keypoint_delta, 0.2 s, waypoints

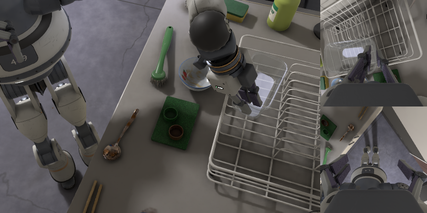R -313 449 360, 0 100 0, -89 0 -46, 120. L 194 610 388, 47 88 -7, -54 23 -81, 14. Camera 805, 0 85 53, 100 0 0

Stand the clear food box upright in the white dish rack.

R500500500500500500500501500 L511504486521492521502498501
